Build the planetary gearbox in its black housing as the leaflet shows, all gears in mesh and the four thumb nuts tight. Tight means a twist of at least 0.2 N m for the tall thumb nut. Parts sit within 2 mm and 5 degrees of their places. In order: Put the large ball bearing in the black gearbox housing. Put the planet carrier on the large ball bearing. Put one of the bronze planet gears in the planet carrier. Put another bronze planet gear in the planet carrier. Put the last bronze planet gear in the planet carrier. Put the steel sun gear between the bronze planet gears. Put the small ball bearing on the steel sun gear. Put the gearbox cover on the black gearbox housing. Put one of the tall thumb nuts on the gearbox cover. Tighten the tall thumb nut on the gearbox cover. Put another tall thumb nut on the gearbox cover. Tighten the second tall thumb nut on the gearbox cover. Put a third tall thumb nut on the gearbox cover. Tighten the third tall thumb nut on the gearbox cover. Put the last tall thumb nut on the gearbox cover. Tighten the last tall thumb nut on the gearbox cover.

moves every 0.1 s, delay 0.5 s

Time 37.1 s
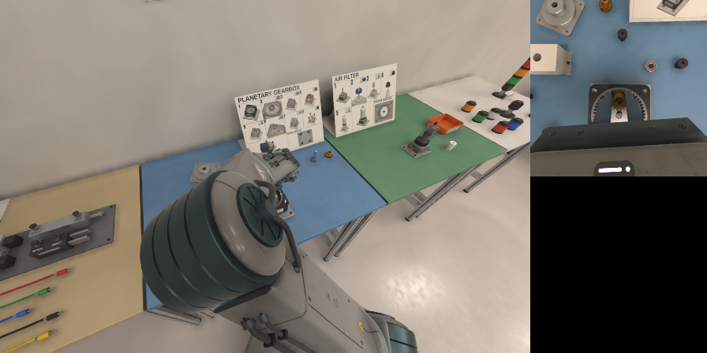C550 R497646359478588541588500548021e488544266 E526550

hold
R499505500498500499490
R500499500498500499507e503498499
R500500500499500500500
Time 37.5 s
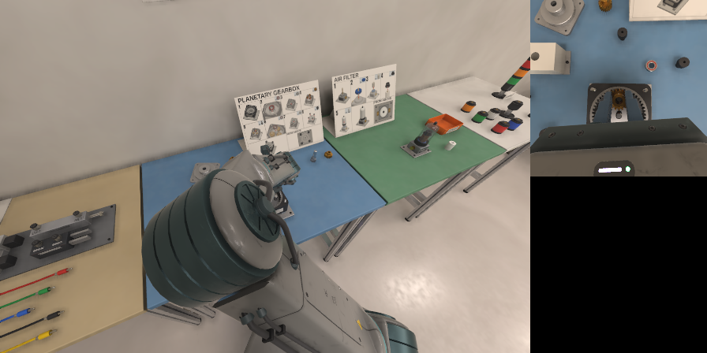C550 R497647360477588543588500548021e487545268 E526550

R500503499
R500508500
R500512500
R500513500
hold
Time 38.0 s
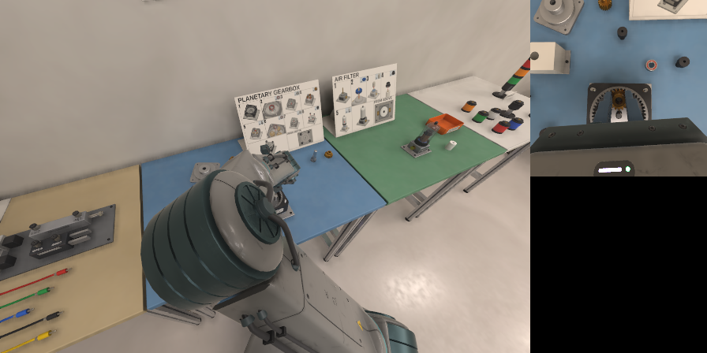C550 R497647359478589541588500548021e488544266 E526550

hold
R500507500498500499490
R500501500
R501499500497503499500
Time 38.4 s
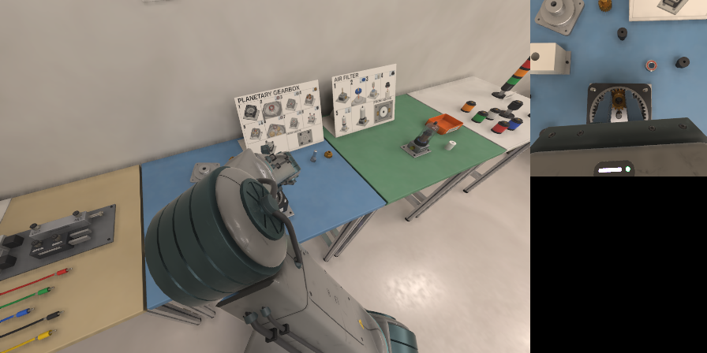C550 R497647360477588543588500548021e488544268 E526550

R501497500496506499500
R500496500496508499500
R500496501496508499500
R500497501496508499500
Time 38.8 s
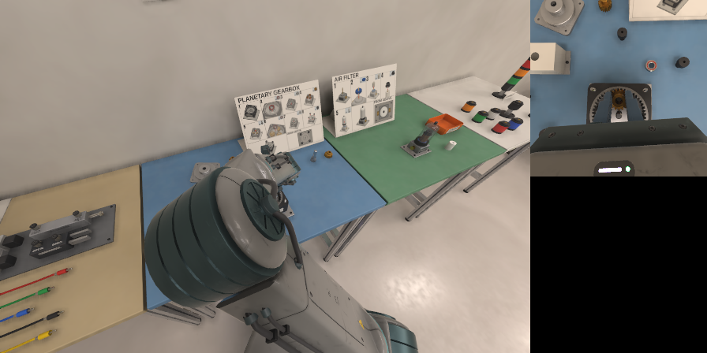C550 R497647359478588542588500547021e488544267 E526550

R500498501495508499500
hold
R500499500499502500500
hold
